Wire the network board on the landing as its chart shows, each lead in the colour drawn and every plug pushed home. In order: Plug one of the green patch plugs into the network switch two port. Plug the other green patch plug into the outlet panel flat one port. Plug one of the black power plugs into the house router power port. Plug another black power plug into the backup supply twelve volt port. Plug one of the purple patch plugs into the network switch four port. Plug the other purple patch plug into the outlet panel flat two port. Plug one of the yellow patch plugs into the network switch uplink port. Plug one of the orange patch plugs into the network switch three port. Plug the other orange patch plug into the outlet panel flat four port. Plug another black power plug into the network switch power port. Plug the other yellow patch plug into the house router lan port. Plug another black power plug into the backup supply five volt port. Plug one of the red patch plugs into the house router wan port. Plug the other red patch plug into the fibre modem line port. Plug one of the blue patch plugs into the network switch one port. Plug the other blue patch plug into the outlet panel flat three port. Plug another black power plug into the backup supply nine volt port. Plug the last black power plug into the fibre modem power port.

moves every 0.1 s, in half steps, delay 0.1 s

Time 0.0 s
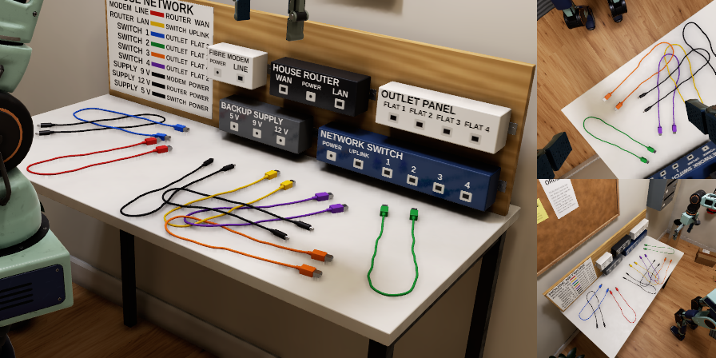C524 R508573548500600499444501583138e445501487

hold
R500504500
R500512500e500512500
R500526500e500528500
R500538500e500540500
R500546500e500542500
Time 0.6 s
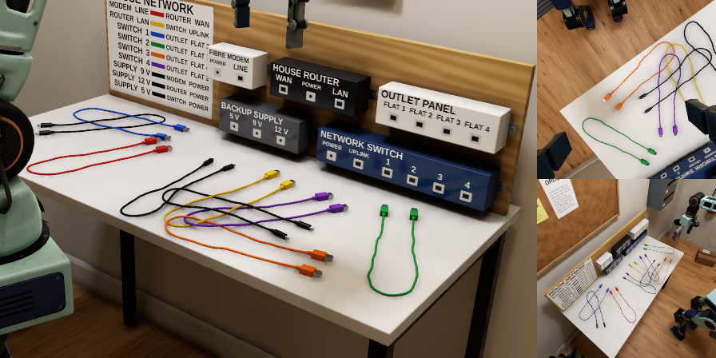C524 R508577548500600499444501583138e445504487

R500552500e500542500
R500548500e500542500
R500542500e500542500
R500542500e500542500
R500540500e500542500
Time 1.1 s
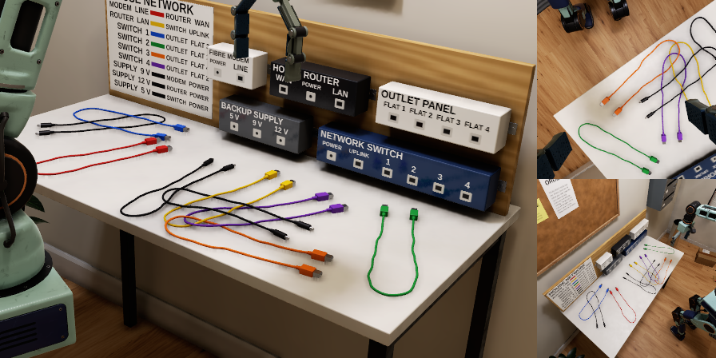C524 R508591548500600499444501583138e445518487

R500542500e500542500
R500542500e500542500
R500542500e500540500
R500538500e500540500
R500538500e500540500
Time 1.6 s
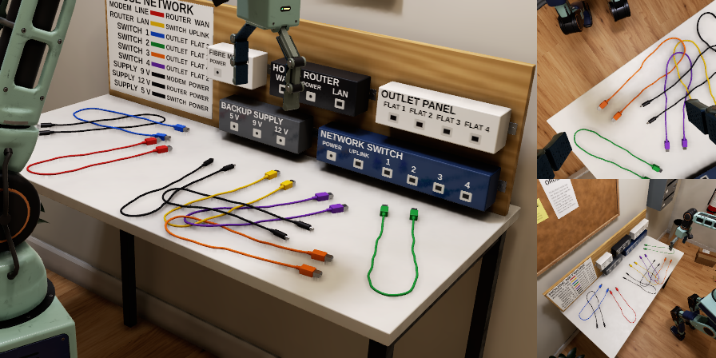C524 R508602548500600499444501583138e445529487

R500540500e500540500
R500540500e500540500
R500536500e500540500
R500526500e500540500
R500514500e500526500
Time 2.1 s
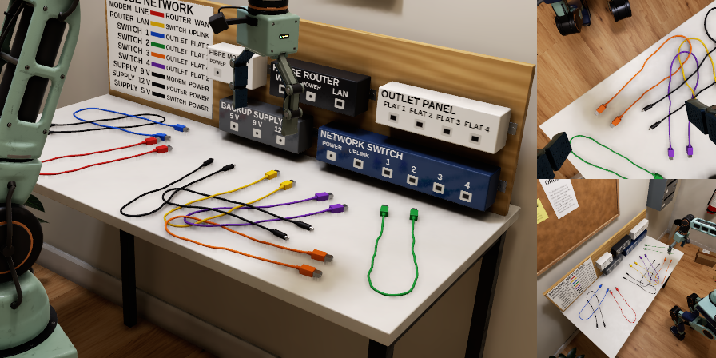C524 R508612548500600499444501583138e445540487

hold
hold
hold
hold
R500502500
B503502500
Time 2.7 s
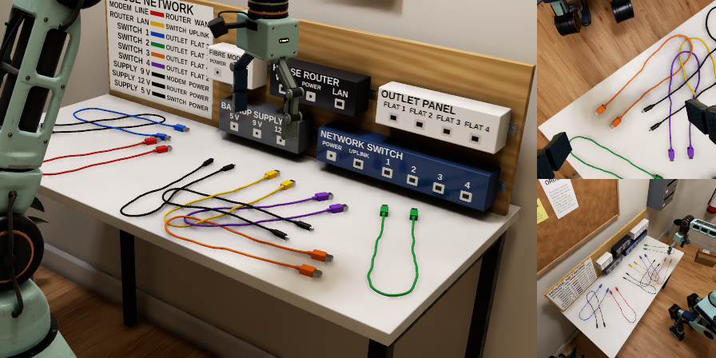C524 R508612548500600499444501583138e445541487

B512506500
B524513500
B536519500
B546525500
B552528500
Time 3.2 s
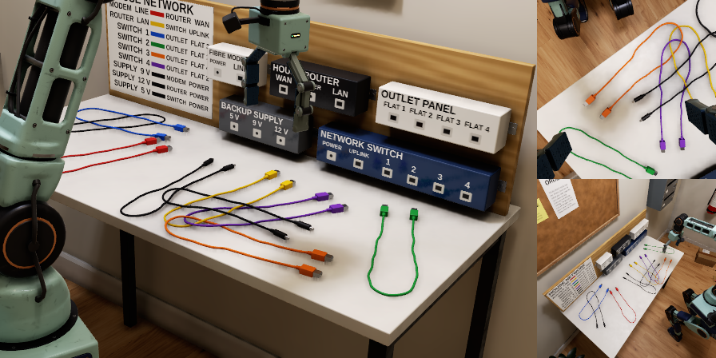C524 R516612563501600500444501583138e453541501

B553528500
B551527500
B546524500
B538520500
B527514500
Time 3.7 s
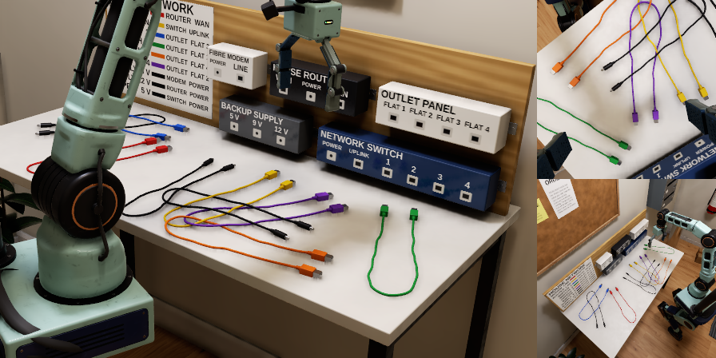C524 R530613590500600499444501583138e467541528

B514508500
hold
hold
hold
hold
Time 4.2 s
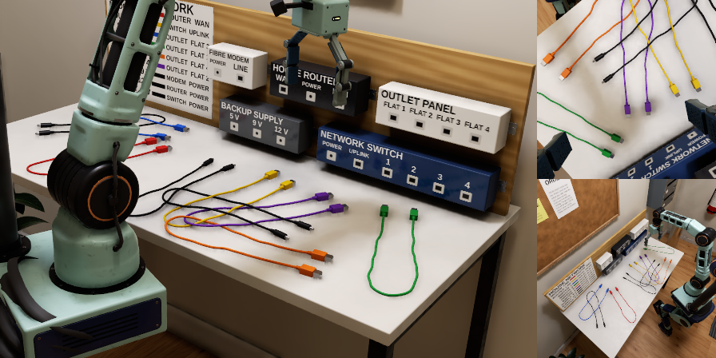C524 R532612593500600499444501583138e468541531

hold
hold
R518510500500498498460
R540524501502494498460
R562538501506486494460
R574544501510476488460
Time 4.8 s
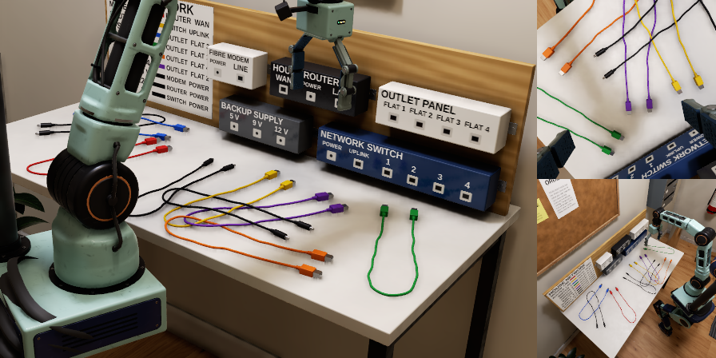C524 R536615593501600500442501582127e471542532

R584550499512470486460
R590554499514468486460
R592556499514468486460
R592554499516468484462
R592558501518468486500
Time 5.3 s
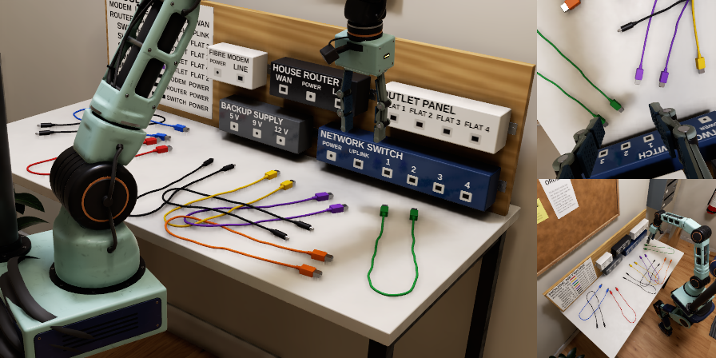C524 R561630593511598514421500561048e484547533

R592562499518466488500
R588568499518466488500
R578572499518468490500
R560574499518472492500
R542574499516476492500
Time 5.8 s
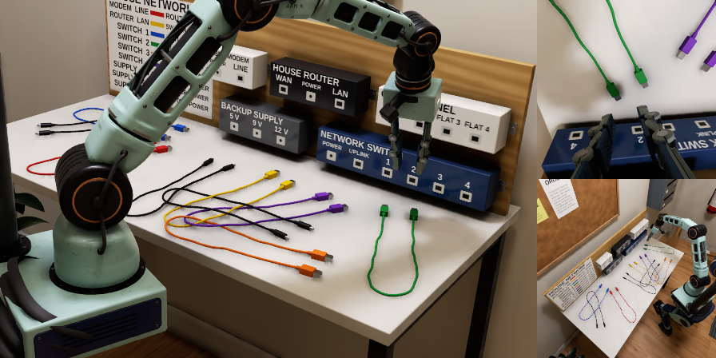C524 R584649593511594533406499534032e503559528

R522560500512482494500
R508546500506490498500
R502522500502496498500
R500506500
hold
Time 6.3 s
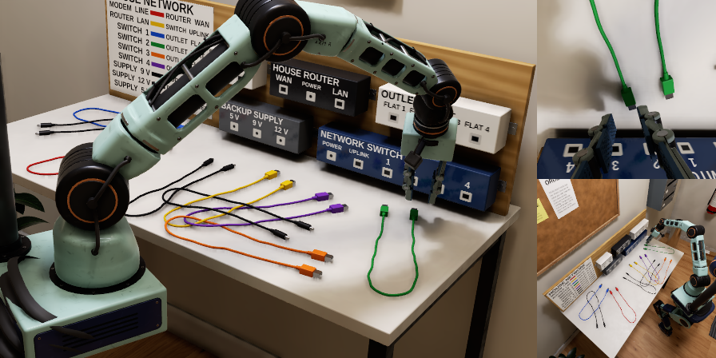C524 R588661593510591541403500523032e509564525

hold
R492516500500494500500
R486534498502488500500
R490544498
R496540500
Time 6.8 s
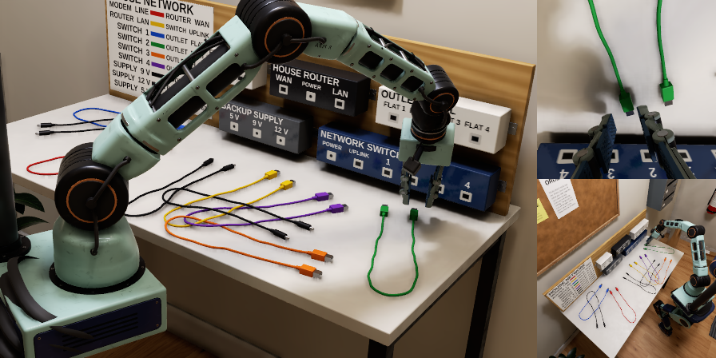C524 R586666592508590542402500518032e511566524

R500528500
R500518498
R500508500
hold
hold
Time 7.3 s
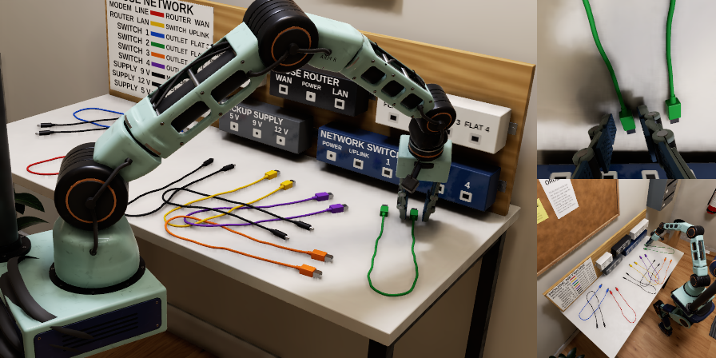C524 R586671592508590542402500518032e512567524

R500502500498500500490
R500502500500500500490
R500502500500500500470
hold
hold
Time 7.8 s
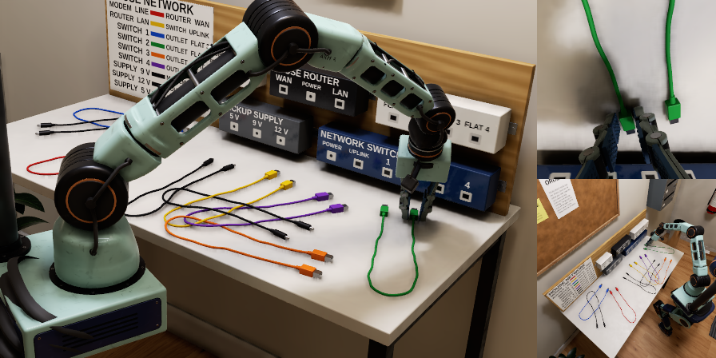C524 R586671592508591542402500518016e512567524

hold
hold
hold
hold
hold
R500480500
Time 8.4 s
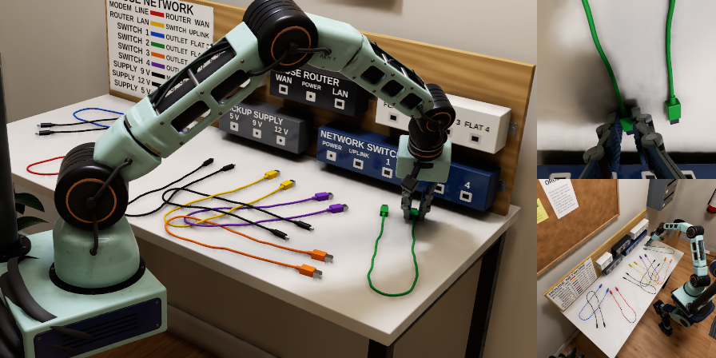C524 R586671592508591542402500518015e512567524

R500458500
R494438500500510500500
R486430498500520502500
R468428496502530500500
R454444495502534500500
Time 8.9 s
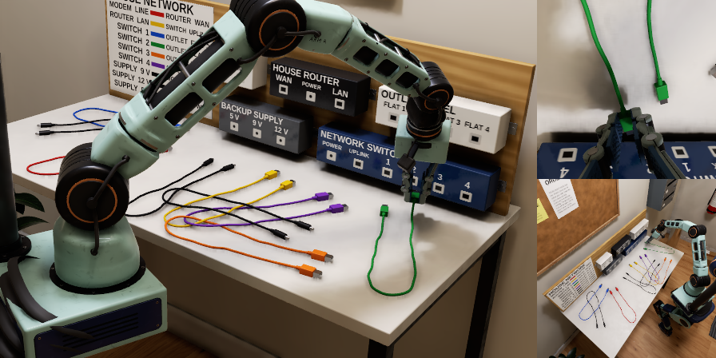C524 R584657592512590541404500528015e502557524

R460482515500536500500
R477520538500536502500
R503540552500530502500
R521536550500522500500
R525528540500512498500
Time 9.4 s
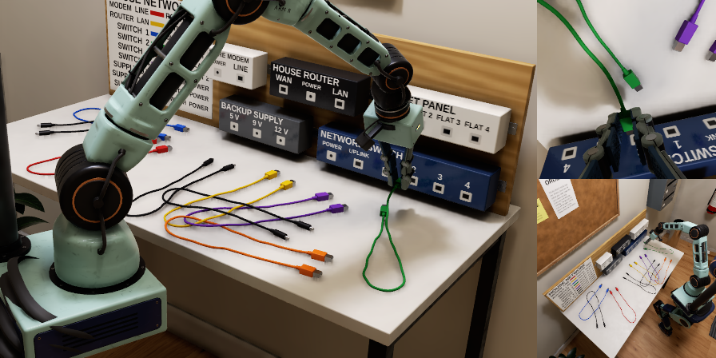C524 R578657600524590536417499556015e496555533

R520520528
R512510514
hold
hold
hold
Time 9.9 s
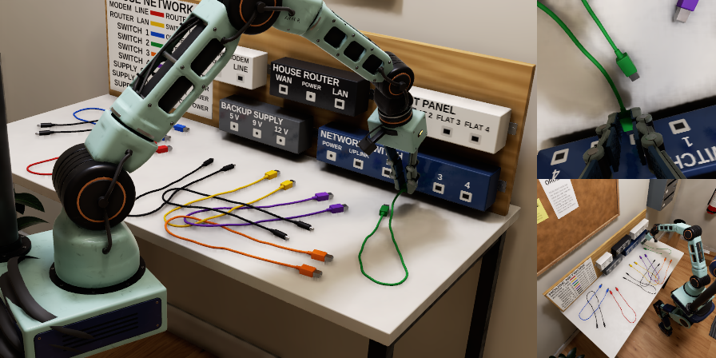C524 R582661605526590535419500559015e498558537

hold
hold
R496500508
R494498514
R496500512
R500500504
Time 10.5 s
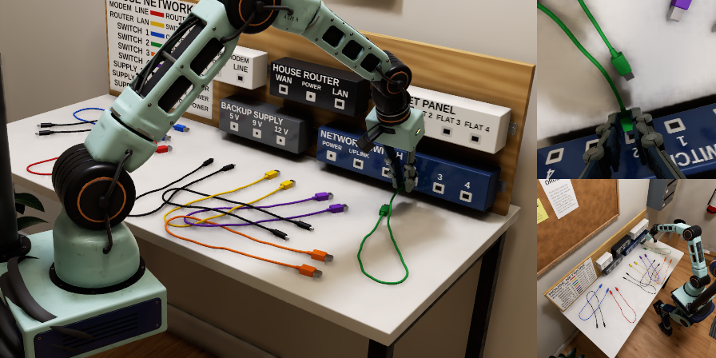C524 R581661607526590535419500559015e497558538

hold
R500500500500498500500
R500500500
hold
hold
R502500502
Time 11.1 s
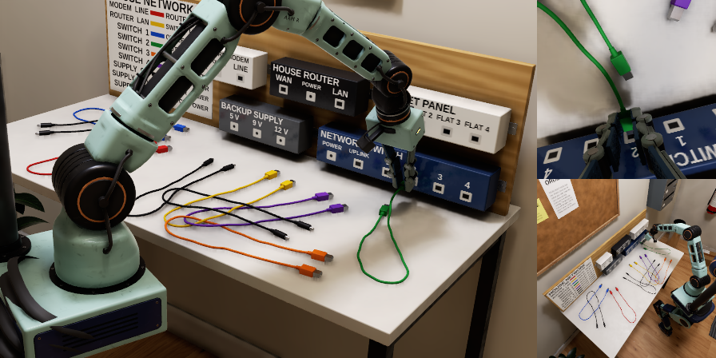C524 R581661607526590536419500558015e498558538

R504500502498502502500
R506500504
R506500508500500500500
R506500508
R506500508
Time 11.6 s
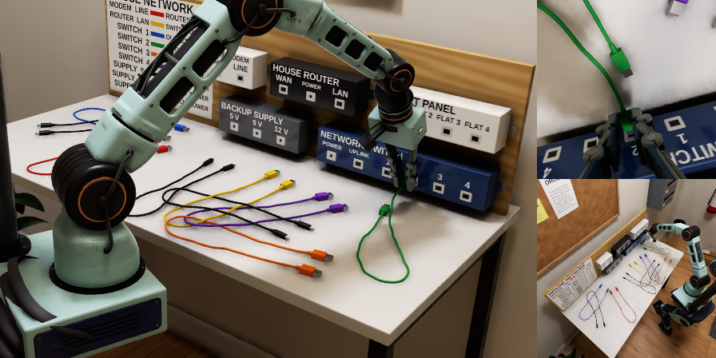C524 R582661608525590535419500559015e499559539

R506500508
R506500508
hold
hold
R504500504
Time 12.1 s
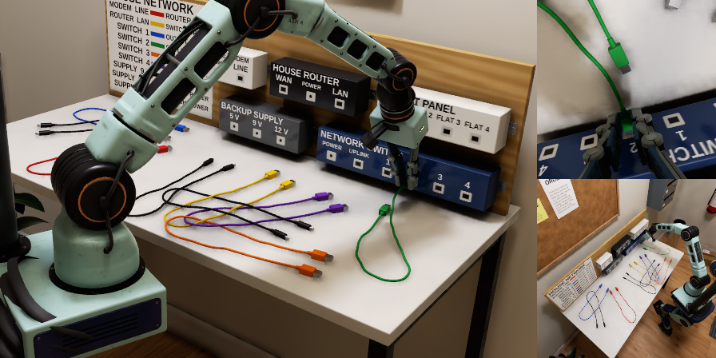C524 R583661609525591534419500559015e499560540

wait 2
R508500510
R512500516
R512500516
R514500518
R514502518
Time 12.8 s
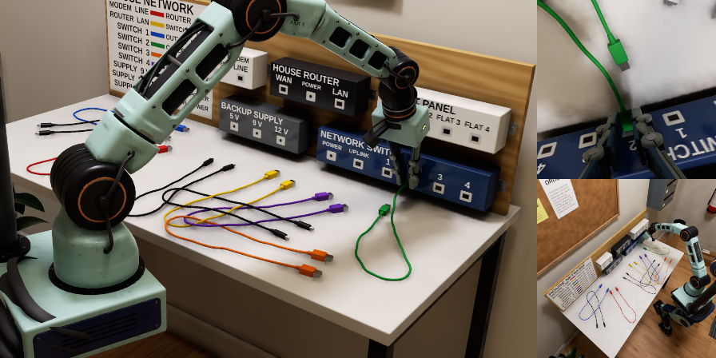C524 R584661611524591534419500559015e501562541

R510500514
hold
hold
R508502508
R504502504
R500500500
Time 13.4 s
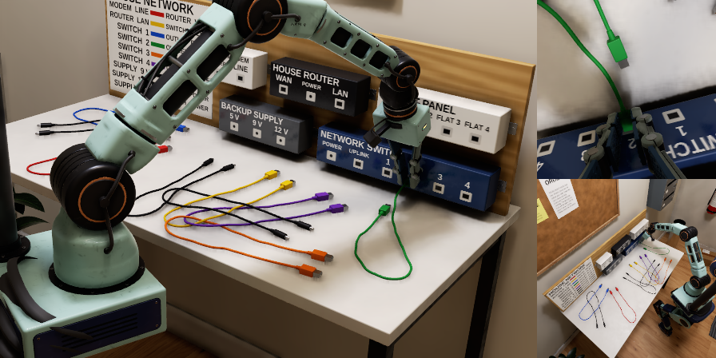C524 R584661611525591534419500558015e500562541

R498500498
hold
hold
hold
R500500498500500500517
hold
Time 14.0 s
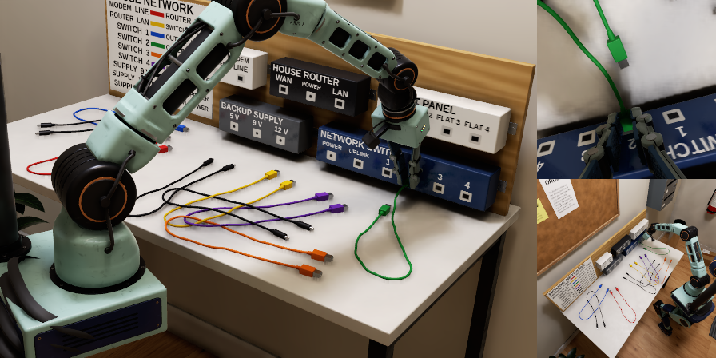C524 R584661611526590535419500559015e500561541

hold
hold
hold
hold
R494496492
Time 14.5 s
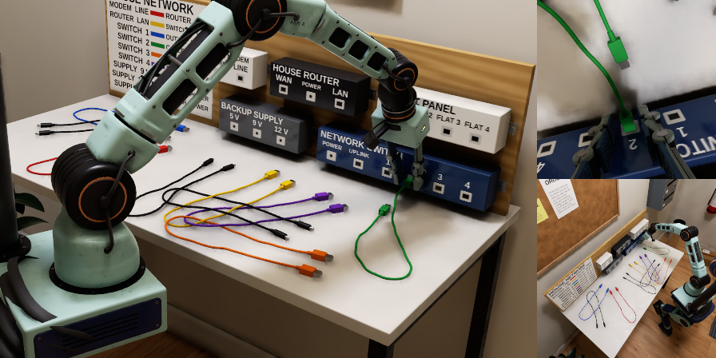C524 R584661611526590535419500559032e500561541

R482486478
R471474462
R461466445500498500500
R453460435500496502500
R447456429498494502500
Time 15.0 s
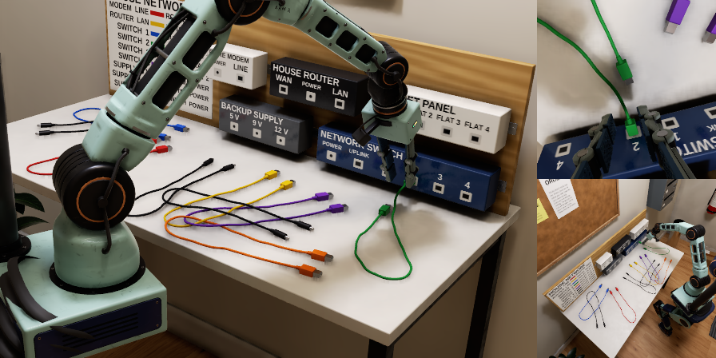C524 R575654599525590536418500558032e491551531

R443454427498492502500
R439452429498492502500
R459480457498492502500
R492530506498492502500
R521564540498492504500
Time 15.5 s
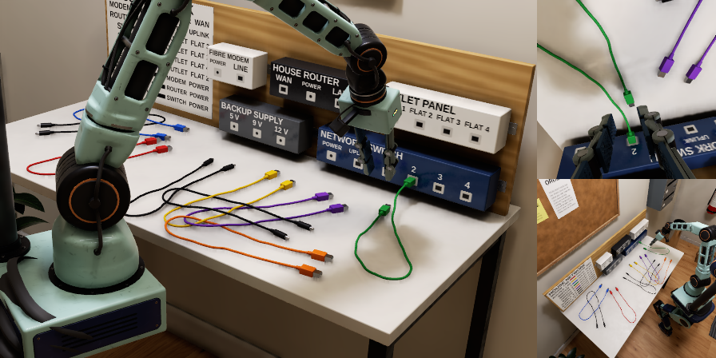C524 R564646586523590536415501553032e479543522

R531566548498492504500
R529550540
R524536530500498498500
R514522518502498498500
hold
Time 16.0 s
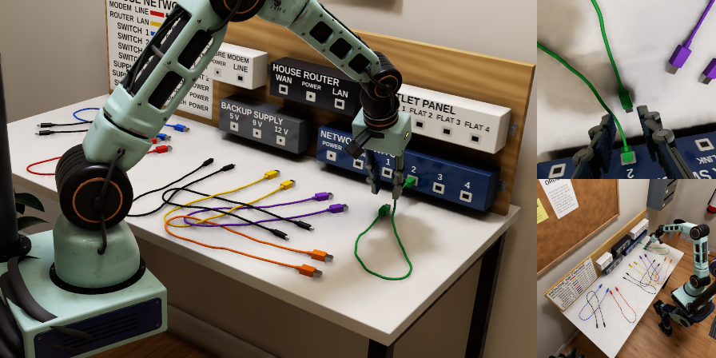C524 R571661596520591537412500548032e494552529

hold
R500498500
hold
R500510502502500498490
R496528502508496496500
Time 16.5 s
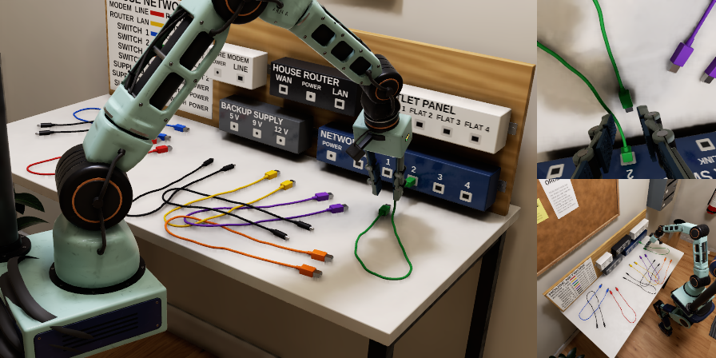C524 R571661597520591537412500548032e494552529

R494540500508496494500
R498542498504498496500
R498534500
R500524498
R498514498
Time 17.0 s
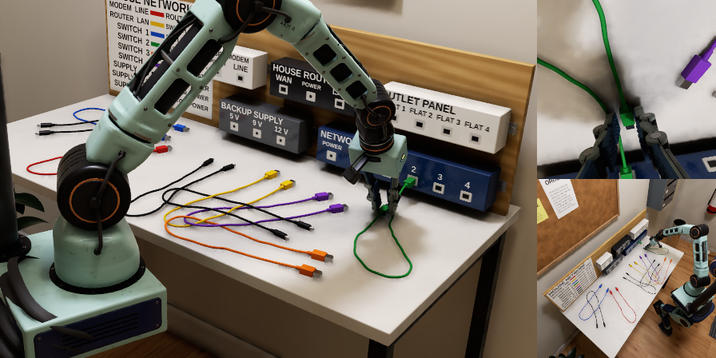C524 R571670597522588542411501546022e498555527

hold
hold
hold
R498510498500500504478
hold
hold
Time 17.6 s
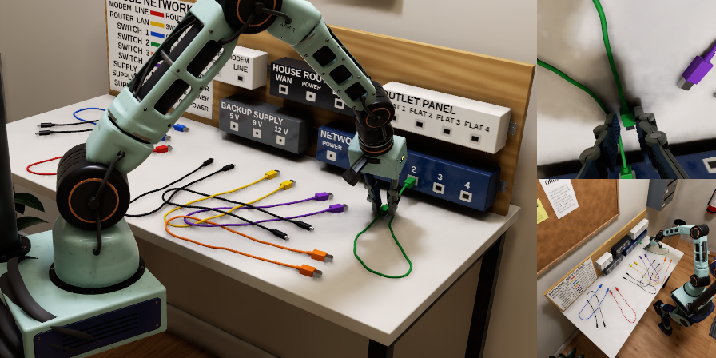C524 R571670597523588542411501546016e498555526

R496510500498500502500
hold
hold
hold
hold
R496492500
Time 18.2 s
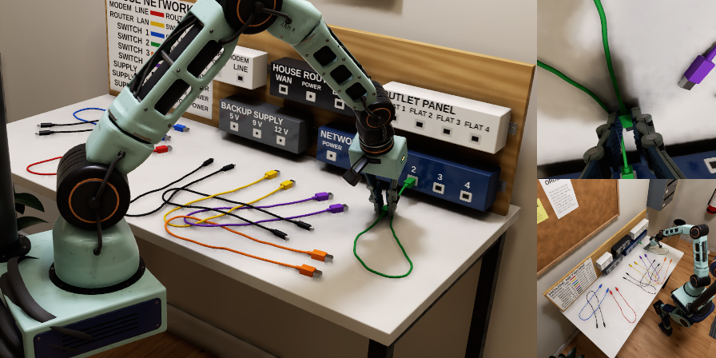C524 R571670597523588542411501546015e498555526

R494470500
R494438500500502502500
R492418502500504500500
R484408502500508500500
R474406502500510498500
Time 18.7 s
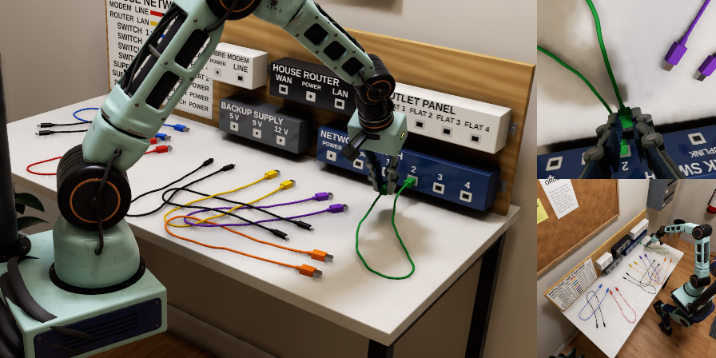C524 R568653597523588541413500549015e488548525

R464406503502510498500
R460412511502508500500
R476422532500508500500
R497436556500508500500
R519464566500508500500
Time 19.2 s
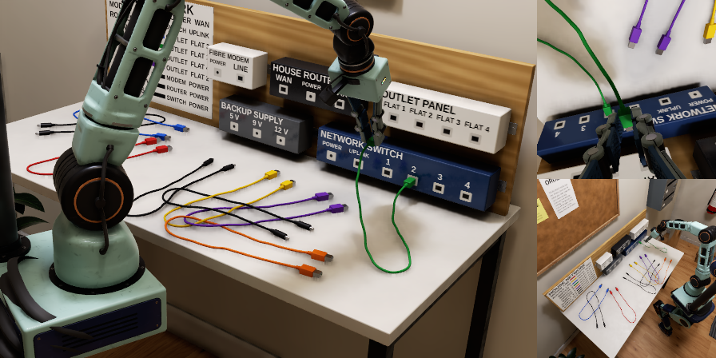C524 R561632602528587540417501556015e475541524

R533486562500506498500
R533498548
R524500532
R512500516
R504500506502500500500
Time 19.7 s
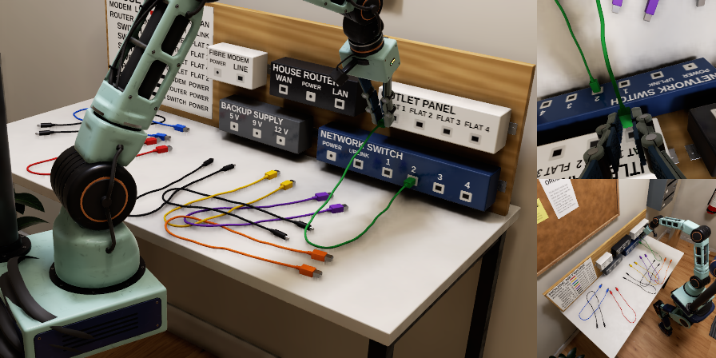C524 R568629615530587538419502559015e481546533

R500500500
hold
R500500500
R504500506
R508500510
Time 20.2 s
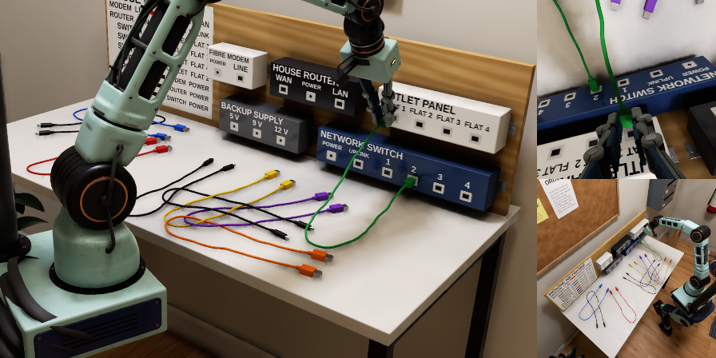C524 R569629615530587539419501559015e482547533

R510502510500500498500
R506500508
R506498508
R506500510
R506502508
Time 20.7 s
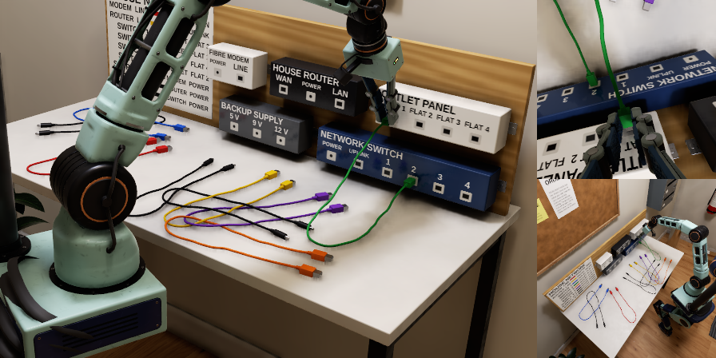C524 R571629618530587539419502559015e484548535

R506500506
hold
hold
hold
R508500510
R512500516
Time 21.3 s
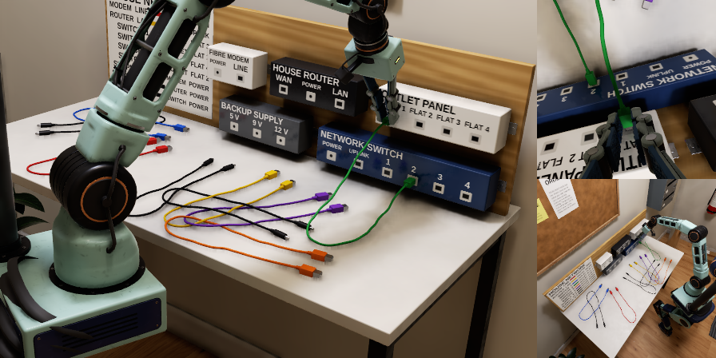C524 R571629618530587539419502559015e485549536

R512500516
R514500518
R514502518
R512502516
hold
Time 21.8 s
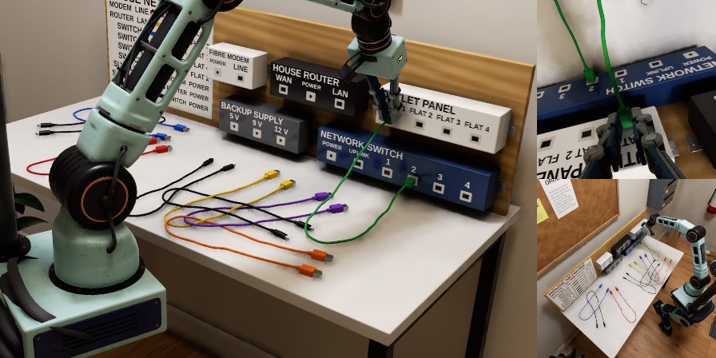C524 R572629620529588538419502559015e486550538

hold
R506502508
R504502504
R500502500
R498500498
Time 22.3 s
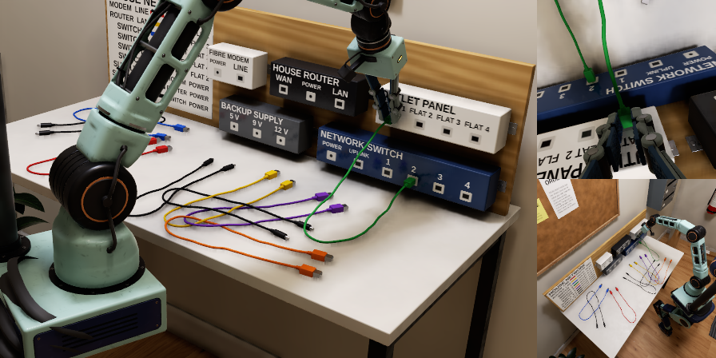C524 R572629620530587538419502559015e485550537

R498500498
hold
hold
R498500498500500500517
hold
hold
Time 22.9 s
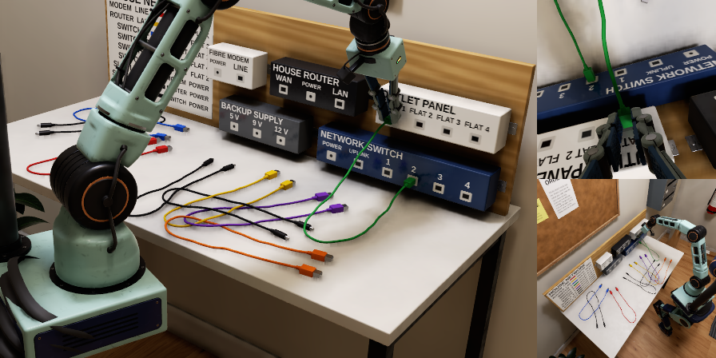C524 R572629620531587539419502559018e485549537

hold
hold
hold
R496492494
R486478482
R474466466500504502500
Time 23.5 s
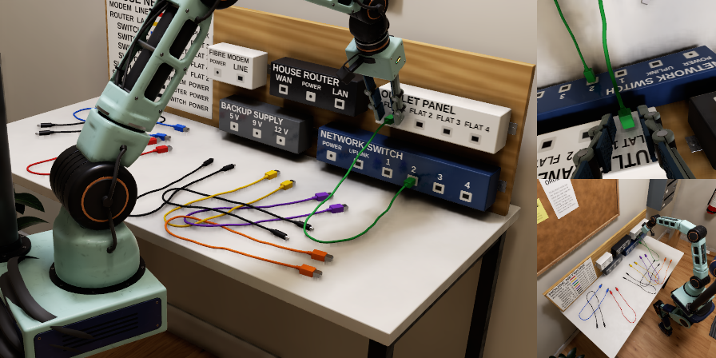C524 R571628619531587539419502559032e483548535

R465462451500512502500
R459466447498520502500
R459476449498530502500
R463492453498536502500
R461504455498538502500
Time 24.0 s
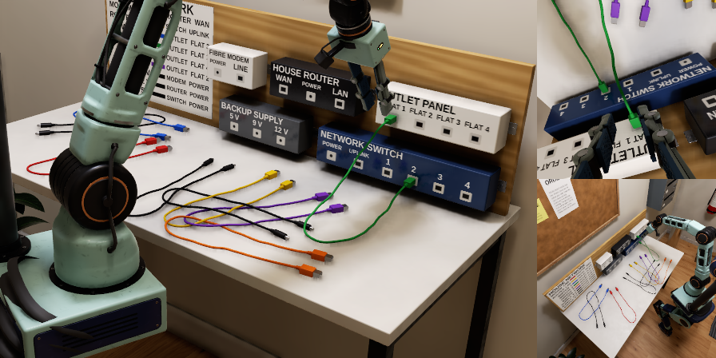C524 R561620606536587533432501573032e468540527

R459514459498538504500
R459522461498538504500
R461528463498538502500
R460530467498538502500
R460534469498538504500
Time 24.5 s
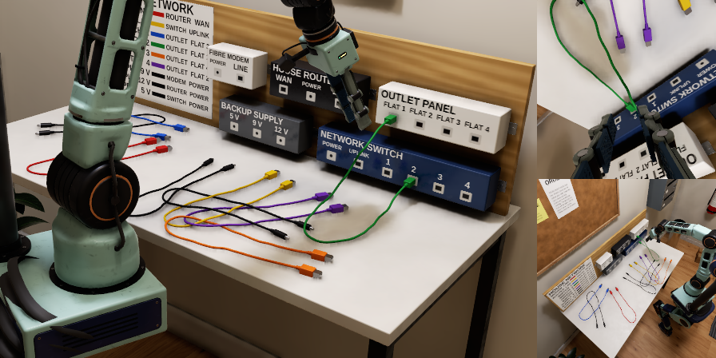C524 R550625595544588518461501592032e458537524

R460536471498538504500
R462538471498538504500
R462540473500538504500
R462542473500540502500
R464544473500540502500
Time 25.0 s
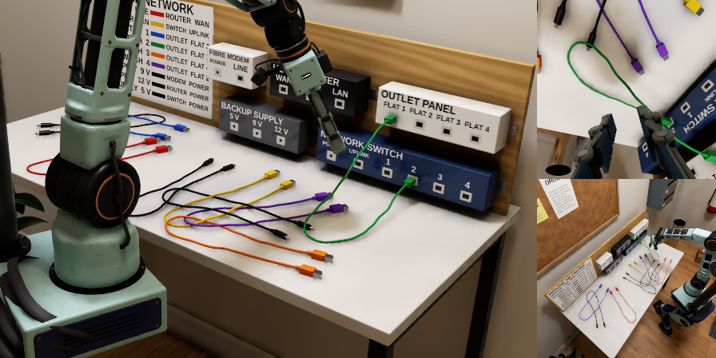C524 R540635588545589502496500600032e456537525

R466546476500538504500
R470546478500538504500
R472550482500538502500
R476554484500538502500
R480552488500536502500
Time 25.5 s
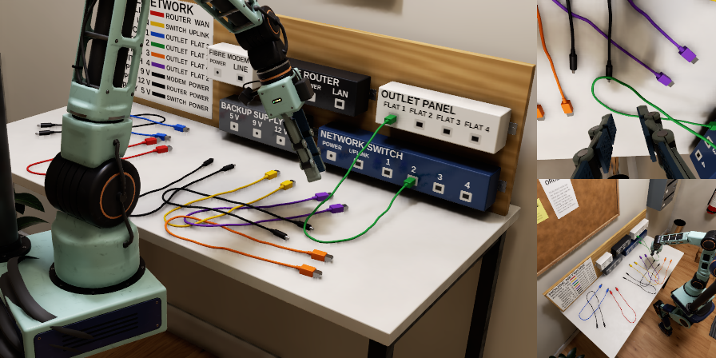C524 R531648582542590486532500595032e459539532

R486548492502532502500
R492546496502526502500
R498542498500518502500
R500528500
R500512500500502500500
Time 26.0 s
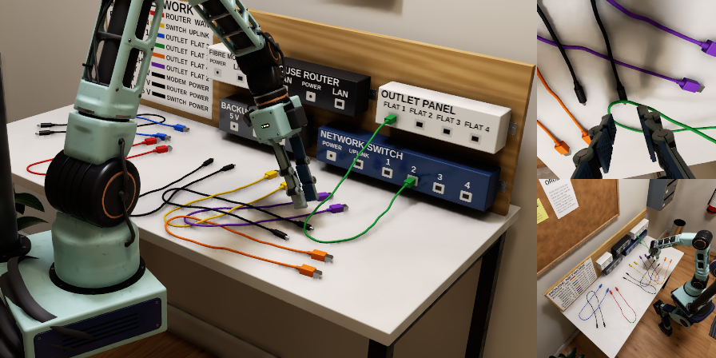C524 R529660580536590477553501585032e463542540

hold
hold
hold
R490516506502502500500
R482534510
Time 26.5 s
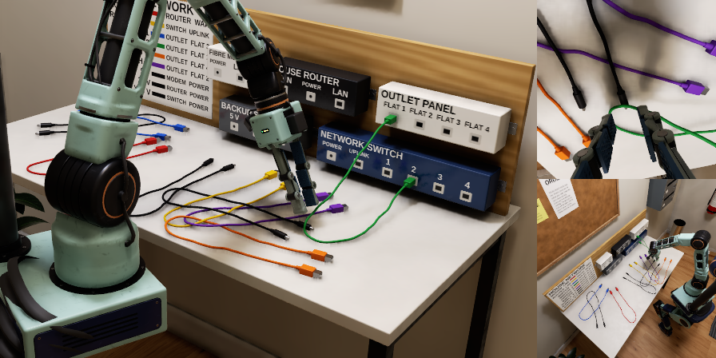C524 R528662580536591477554500584032e463543541

R486542510
R494540504
R500528500
R502514498
R506504496
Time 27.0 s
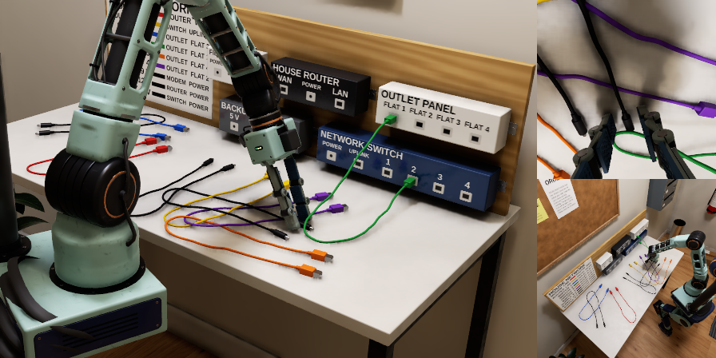C524 R526670581536591477554500584032e465545546

R510504494
hold
R506508496
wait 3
R504504496
R506500494
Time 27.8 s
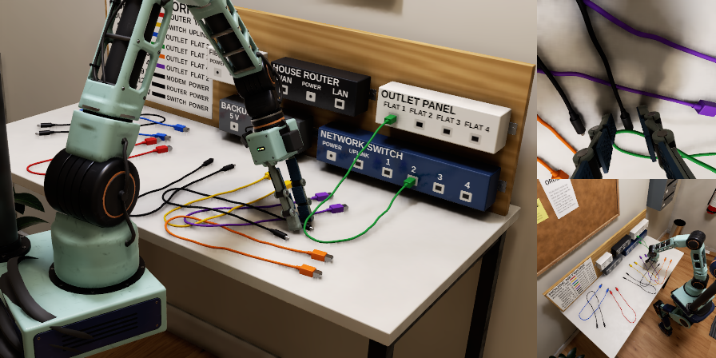C524 R527670581535591477554500584032e466545546

R508504492
R506506494
R504508496
hold
hold
R504508496500500500490
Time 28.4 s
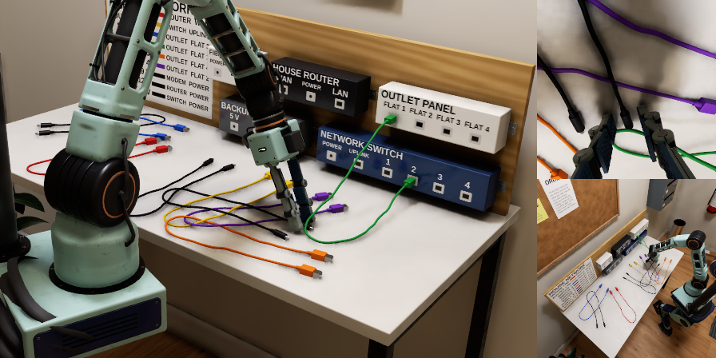C524 R528670580535591477554500584032e466545545

R504508496500500500490
R504508496500500500490
R504508500500500498490
R504506500500500498490
R504506502500498500492
